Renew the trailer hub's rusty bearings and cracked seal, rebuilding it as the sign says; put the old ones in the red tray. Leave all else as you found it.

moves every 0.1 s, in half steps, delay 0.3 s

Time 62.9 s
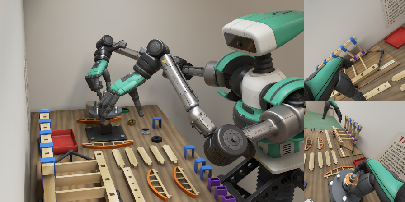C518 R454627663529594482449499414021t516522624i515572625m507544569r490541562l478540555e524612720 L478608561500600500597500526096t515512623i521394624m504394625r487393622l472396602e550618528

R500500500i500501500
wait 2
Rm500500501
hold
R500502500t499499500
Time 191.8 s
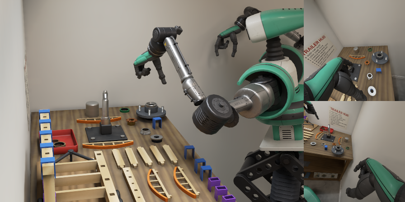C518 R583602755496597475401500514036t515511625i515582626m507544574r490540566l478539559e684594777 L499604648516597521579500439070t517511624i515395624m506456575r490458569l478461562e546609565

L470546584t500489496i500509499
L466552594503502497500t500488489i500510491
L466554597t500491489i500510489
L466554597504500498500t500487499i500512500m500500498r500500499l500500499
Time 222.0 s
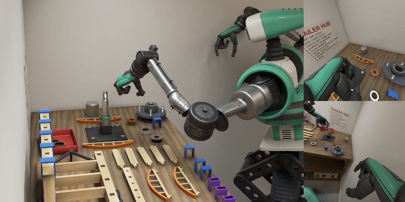C518 R583602755496597475401500514036t515511625i515582626m507544574r490540566l478539559e684594777 L481627665514593535593500463034t515487609i515420610m506456574r491460566l479461560e539618574

L543596510500494500500
L534582508500494500500
L526560508
L516532504
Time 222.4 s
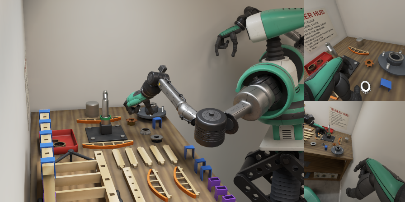C518 R583602755496597475401500514036t515511625i515582626m507544574r490540566l478539559e684593777 L490647667513593535594500466034t515487609i515420610m506456574r491460566l479461560e545620568

hold
hold
hold
hold
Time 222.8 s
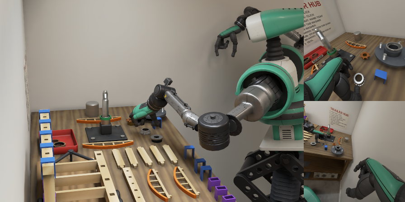C518 R583602755496597475401500514036t515511625i515582626m507544574r490540566l478539559e685593777 L495658668512593535595500468034t515487609i515420610m506456574r491460566l479461560e548622566

L500520506500498500500
L502540510
L502552513
L500546511
L500530506
hold
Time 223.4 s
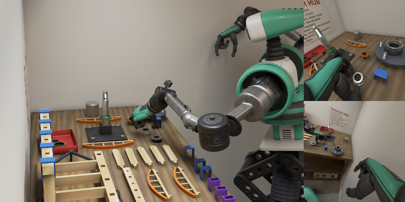C518 R583602755496597475401500514036t515511625i515582626m507544574r490540566l478539559e685593777 L495662669512593535595500469034t515487609i515420610m506456574r491460566l479461560e548624566

L503506500
hold
Lt500500501
Lt501495498i501505498
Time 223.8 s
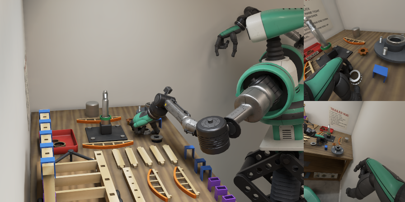C518 R583602754496597475401500514036t515511625i515582626m507544574r490540566l478539559e685593777 L494667670512593536595500469033t515487609i515420610m506456574r491460566l479461560e548626567

hold
Lt501495498
Li500503499
Lt501496500i501505500
Li501505500
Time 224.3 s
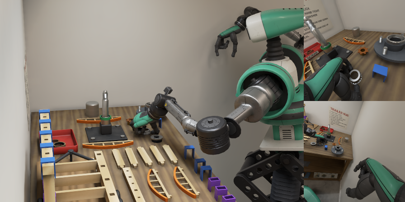C518 R583602755496597475401500514036t515511625i515582626m507544574r490540566l478539559e685593777 L495667670511593536595500469028t516483607i516424608m506456573r491460566l479461560e548626567

Lt500497500i500500499
Lt499497499i500504498l500500499
Lt499493498i501508497m500500497r499500498l500500497
Lt500490497i502512496r500500497
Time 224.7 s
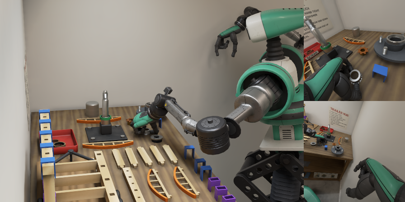C518 R583602755496597475401500514036t515511625i515582626m507544574r490540566l478539559e685593777 L495668671512593536595500469024t517480607i517427608m506456573r491460566l479461560e548626567

L500490500m500500497
L500470500t501488496i502512496m500500497r500500497l501500498
L497450500m500500497r500500497l501499498
L494442497m500500497l501499498
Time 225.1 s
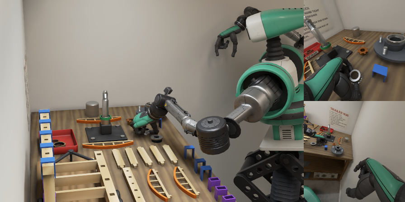C518 R583602755496597475401500514036t515511625i515582626m507544574r490540566l478539559e685593777 L495668671512593536595500469023t516480607i517427607m506456571r490460563l479461557e548626567

L486436498m500500497r500500497l500500498
L474426495
L462416494m500500497r500499497l500500498
L452406493e472480523
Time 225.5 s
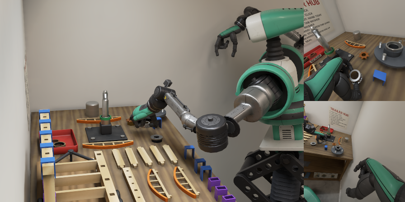C518 R583602755496597475401500514036t515511625i515582626m507544574r490540566l478539559e684593777 L494659670512593535595500469023t516480607i516427608m506456567r491460560l479460555e547624567

L447400491
L446396490m500499498r499499499l500499499
L442402489
L432410488
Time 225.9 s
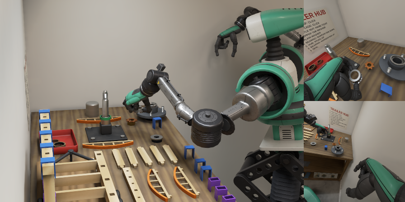C518 R583602755496597475401500514036t515511625i515582626m507544574r490540566l478539559e684593777 L487644669512593536595500469023t516480607i516427608m506456564r491460558l479460553e543622570

L419432486r500499499l500499499
L403458485500498500500
L405482484
L420498485
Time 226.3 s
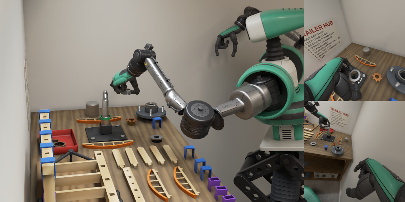C518 R583602755496597475401500514036t515511625i515582626m507544574r490540566l478539559e684594777 L473623667512593536595500468024t516480607i516427608m506455562r490459557l478459552e536618578

L449502490
L477502495
hold
L500500500
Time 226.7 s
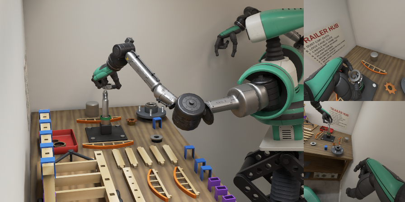C518 R583602755496597475401500514036t515511625i515582626m507544574r490540566l478539559e684594777 L458619664513593536595499469024t516480607i516427608m506455562r490458556l478458551e530615589

L500500500500500500500
hold
hold
hold
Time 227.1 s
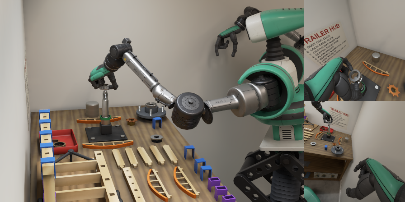C518 R583602755496597475401500514036t515511625i515582626m507544574r490540566l478539559e684594777 L455619664512593536595500469024t516480607i516427608m506455562r490458556l478458551e529615590

L501512499
L500528497
L500540494
L500540497
L501536499e508508486
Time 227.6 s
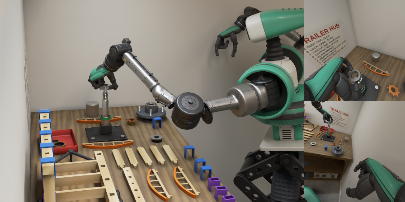C518 R583602755496597475401500514036t515511625i515582626m507544574r490540566l478539559e684594777 L455620664512593536595500469024t516480607i516427608m506455562r490458556l478458551e529615590

L501528501
L501522499
L501518499
L500510500
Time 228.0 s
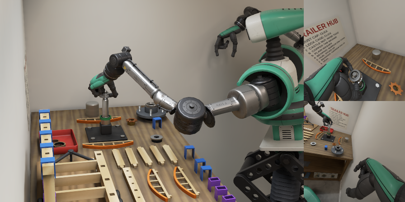C518 R583602754496597475401500514036t515511625i515582626m507544574r490540566l478539559e684594777 L454628663512593536595500469024t516480607i516427608m506455562r490458556l478458551e531618588

L500504500
hold
hold
Lt500494498i501506498
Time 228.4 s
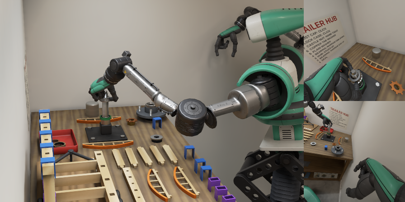C518 R583602755496597475401500514036t515511625i515582626m507544574r490540566l478539559e684594777 L455631663512593536595500469024t517480607i517427608m506455562r490458556l478458551e532619586

Lt500499500i500501500
Lt500501500i500499500
Lt500502500i500498500
Lt499503500i499497500
Lt499503500i499497500
Lt499506504i499493504m500501504r500500503l501502502
Lt499505504m500501506r500501503l500501503
Lm500500507r500502507l501502506
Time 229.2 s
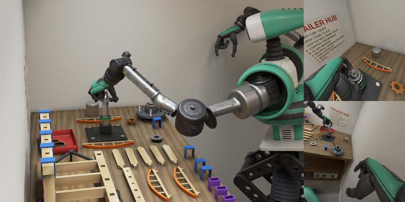C518 R583602755496597475401500514036t515511625i515582626m507544574r490540566l478539559e684594777 L455632663512593536595500469026t517481607i516426608m506455562r490458556l478458551e532619586

Li500499501m500500506
Lm500500506r500500504l500500503
Lr500500503l500500502
L500486500l500500502
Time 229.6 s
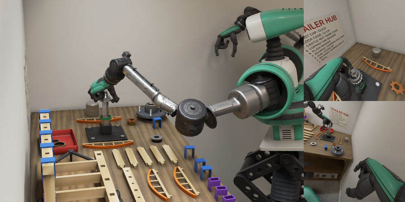C518 R583602755496597475401500514036t515511625i515582626m507544574r490540566l478539559e684594777 L455632663512593536595499469035t515488611i515419612m506456568r490459560l478460554e532619587

L500464500m500500503r500500502
L499446501m500500501
L500444500
L501458499
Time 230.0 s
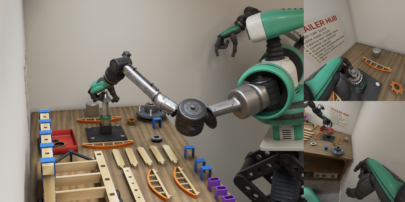C518 R583602754496597475401500514036t515511625i515582626m507544574r490540566l478539559e684594777 L455631663512593536595499469036t515488611i515418612m506456573r490460565l479460558e532619587

hold
L500494500
hold
hold
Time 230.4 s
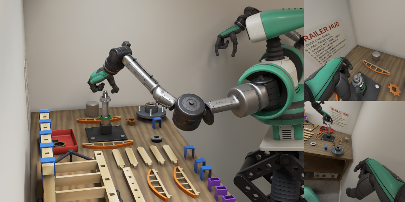C518 R583602755496597475401500514036t515511625i515582626m507544574r490540566l478539559e684594777 L454622663512593536595500469036t515488611i515418612m506456575r490460566l479460559e530615589

hold
Lt501502503i500497504m500500504r500500501
Lt501508510i501489511m499496522r500502512l501502506
Lt501516512i503481512m498473543r498492538l501500526
Lt500520508i505484507m498448544r496455554l497477546
Lt500516503i505492502m499445527r496439542l492442539
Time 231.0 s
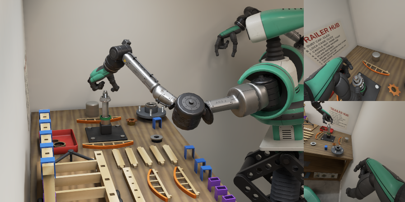C518 R583602755496597475401500514036t515511625i515582626m507544574r490540566l478539559e684594777 L455620663512593536595500469036t515488611i515418612m506456575r490460566l479460559e530615589

Lt501508500i503495499m500466507r498448517l492438516
Lt499503500m500483500r501472500l497461497
Lr501487498l500485493
Li500499500l500493496
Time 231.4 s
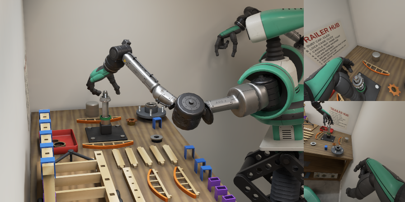C518 R583602755496597475401500514036t515511625i515582626m507544574r490540566l478539559e684594777 L455620663512593536595499469090t516509623i520398625m504411625r486424622l476439607e530615589

Ll499494497
L504500504499502501500t500498501i500508502m500503500r500502500l499504502
L520498522496512504500t500492501i500514502m500508500r500508500
L539496546490524507500t500489501i500514501m500512500r500511500l500509504
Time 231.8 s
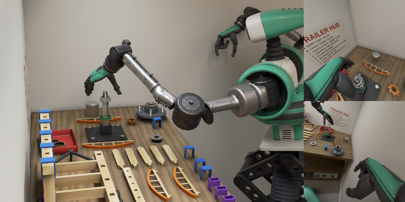C518 R583602755496597475401500514036t515511625i515582626m507544574r490540566l478539559e684594777 L455620663512593536595500469096t515512623i521394624m504394625r487395622l473401605e530615589

L561498569488530510500t500487501i500504500m500512500r500511500l500502501
L573504583488532510500i500503500m500505500r500504500l500502501
L577518587488532510500t500498500i501500500m500499500r500505500l500502501
L576528586489532509500t500503500i500505500m500501500e494508524
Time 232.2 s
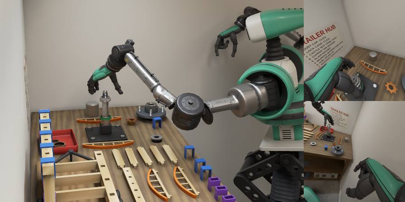C518 R583602754496597475401500514036t515511625i515582626m507544574r490540566l478539559e684594777 L458620667512594532592501462087t515506624i521407626m504402625r487401622l472405607e529615591

L574538582488530510500t500503499i500501500m500503500r500501500
L574540582489530512500r500501500
L574546582488530510500t500501499
L574546582489532509500t500498499
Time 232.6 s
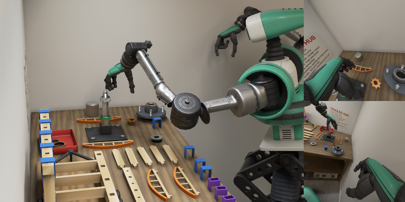C518 R583602755496597475401500514036t515511625i515582626m507544574r490540566l478539559e684594777 L473624683511597521582503442076t515499626i521409626m504406625r487409622l472408608e528617595

L573544580489532509500t500498500i500501500m500501500
L570542577488532510500t500489501i500505500m500503500
L560534565488530510500t500499500i500499500m500500499e494502547
L545526548490528510500i500498500m500499500
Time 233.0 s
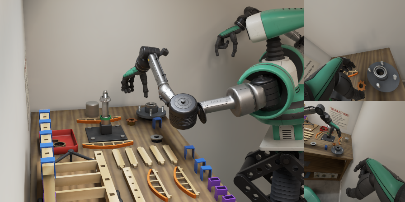C518 R583602754496597475401500514036t515511625i515582626m507544574r490540566l478539559e684593777 L486631697507599511570503428076t515500625i521410626m504410625r487409622l472408608e526620603

L525514526494518506500
Lt500501500
L500498500500502500500
hold
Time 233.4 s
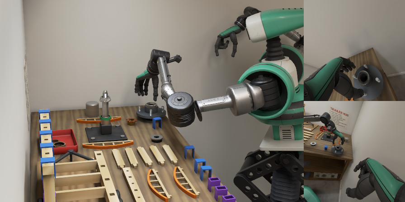C518 R583602755496597475401500514036t515511625i515582626m507544574r490540566l478539559e684593777 L499640712501600501551500414070t515496625i521410626m504410625r487409622l472408608e525621612

hold
hold
L499518499
L497538500500498500500
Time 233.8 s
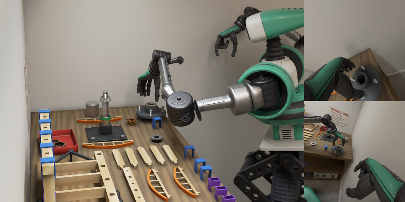C518 R583602755496597475401500514036t515511625i515582626m507544574r490540566l478539559e684593777 L500640713500600500547500412072t515497625i521410626m504410625r487409622l472408608e525621613

L500552500
L500552500
L500550500
L500542500
L501524501
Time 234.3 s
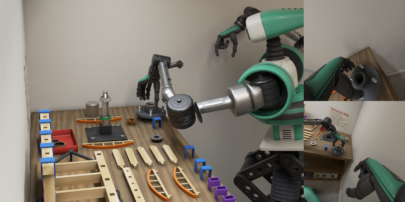C518 R583602755496597475401500514036t515511625i515582626m507544574r490540566l478539559e684593777 L500646713500600500548500412072t515497625i521410626m504410625r487409622l472408608e526624613

L503510500
hold
hold
hold
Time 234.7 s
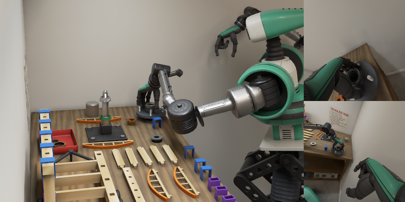C518 R583602755496597475401500514036t515511625i515582626m507544574r490540566l478539559e684593777 L500654713500600500548500412072t515497625i521410626m504410625r487409622l472408608e527628611

Lt500497500i500504500m500505500r500504500l501505501
hold
Lm500505500r500504500l500506500
Lt500497500i500504500m500505500r500505500l500505500
Li500504500m500505500l500504500
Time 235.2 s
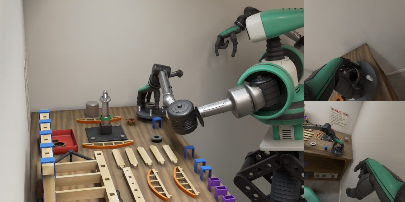C518 R583602755496597475401500514036t515511625i515582626m507544574r490540566l478539559e684593777 L500655713500600500548500412071t515496625i521410626m504410625r487410622l472409609e527628611

Lt500497500i500504500m500505500r500505500l500501500
Lt500497500i500504500m500505500r500505500l500499500
Lt500497500i500505500m500501500r500505500l500499500
Lt500496500r500505500
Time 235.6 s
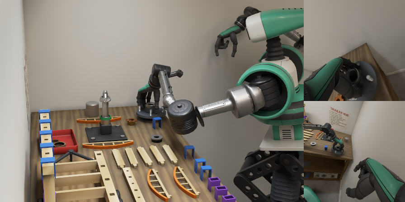C518 R583602755496597475401500514036t515511625i515582626m507544574r490540566l478539559e684593777 L500655714500600500548500412060t515492625i521416626m504418625r487417622l473416609e527628611

Li500505500r500505500
Lt499496500i500501500r500505500
Lt499496500r500506500
Lt500496500r500506500
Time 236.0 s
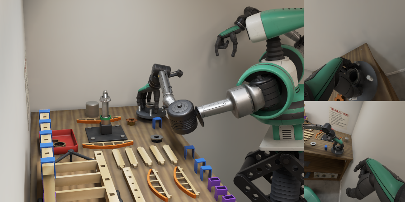C518 R583602755496597475401500514036t515511625i515582626m507544574r490540566l478539559e684593777 L500655714500600500548500412055t516489625i521420626m504419626r487422622l473415609e527628611

Lt501481497i500512498m500506499r500499500l500502500
Lt504460488i499523495m500512497l500503501
Lt506447476i499532490m500518495l500504501
L500492500l500504501
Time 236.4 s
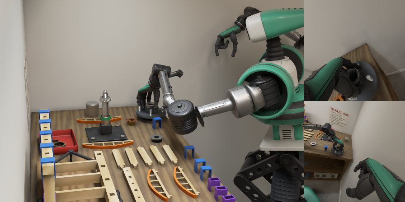C518 R583602755496597475401500514036t515511625i515582626m507544574r490540566l478539559e684593777 L500655714500600500548500412052t515486625i521420626m504419626r487429622l473415609e527628611

L499482501t506447475i499535489m501519495r500502500l500503500
L499472501
L499462501l500503500
L501458501t505447474i500534490m502518495
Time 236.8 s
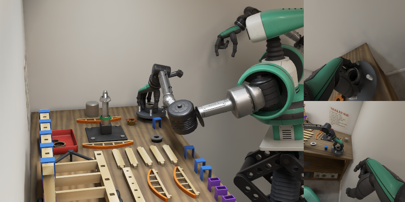C518 R583602754496597475401500514036t515511625i515582626m507544574r490540566l478539559e684594777 L500655713500600500548500412047t515482624i521421625m503420625r487426622l473416609e527628611

hold
L504470498
hold
hold
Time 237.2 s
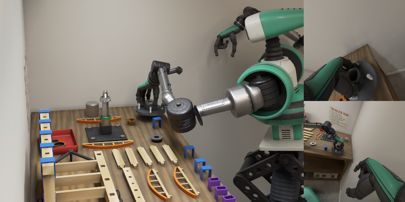C518 R583602755496597475401500514036t515511625i515582626m507544574r490540566l478539559e684594777 L500651714500600499548499412046t516482625i522421625m503421625r487428622l473416609e526627612

hold
hold
hold
L504486498
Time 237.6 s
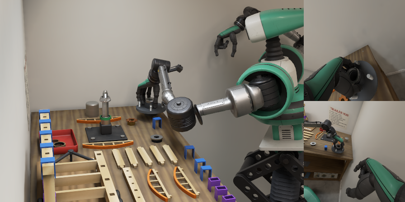C518 R583602755496597475401500514036t515511625i515582626m507544574r490540566l478539559e684594777 L500650714500600500548500412046t517482625i523421626m503421625r487428622l473416609e526626612

hold
L504486498
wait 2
L501462496
L496440490
L482420478e493466490
L471424464501498501500e494466483
L461422451501496501500e495468476
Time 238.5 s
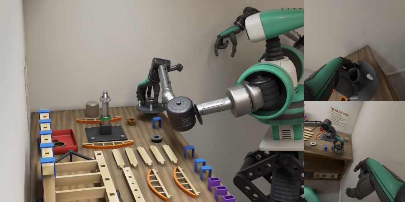C518 R583602755496597475401500514036t515511625i515582626m507544574r490540566l478539559e684594777 L500647713500600500548499412046t517482625i523421626m503421625r487428622l473416609e526625612

L456422447e497468477
L455422446500496500500e498468479
L456422447e500468483
L458422446500496500500e501470484
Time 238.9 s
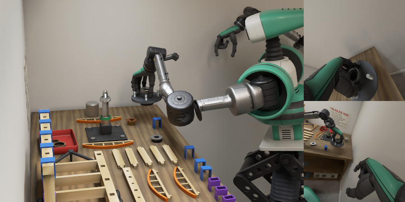C518 R583602755496597475401500514036t515511625i515582626m507544574r490540566l478539559e684594777 L493634706500600500549500413046t517481624i524420626m503421625r487428622l473416609e525620610

L458424446e501464484
L456422447500496500500
L455424446
L455428443501496501500
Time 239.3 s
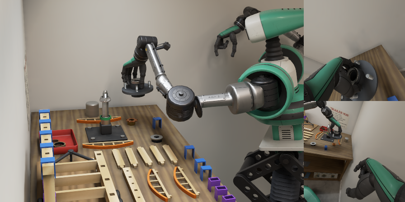C518 R583602755496597475401500514036t515511625i515582626m507544574r490540566l478539559e684594777 L484621695500600500551500414046t517481624i524420626m503421625r487428622l473416609e525614606

L452438440
L449452435501496501500t505448475l500504501
L445464431
L442480428500496500500
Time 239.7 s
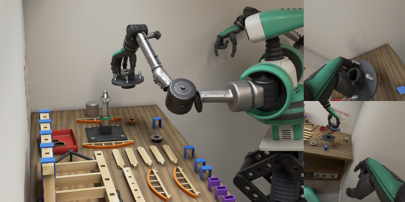C518 R583602755496597475401500514036t515511625i515582626m507544574r490540566l478539559e684594777 L474609684500600500553500415046t517481624i524420626m503421625r487428622l473416609e525607605

L443486429t505448474l501502500
L452490440500496500500
L465488453
L482488475
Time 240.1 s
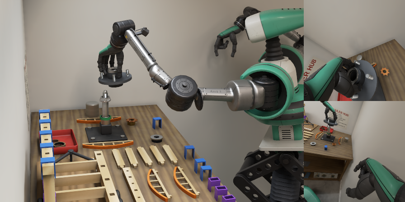C518 R583602755496597475401500514036t515511625i515582626m507544574r490540566l478539559e684594777 L462606671501600501555500416046t517481624i524420626m503421625r487428622l473417609e525604603

hold
hold
hold
hold
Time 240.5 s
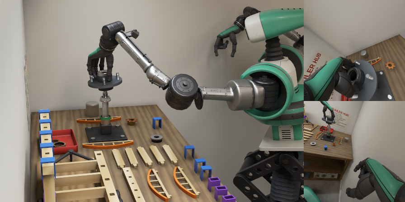C518 R582602754496597475401500514036t515511625i515582626m507544574r490540566l478539559e684594777 L454606662501600501556500417046t517481624i524420626m503421625r487428622l473416609e525602602

hold
hold
hold
L506484500
L508482500
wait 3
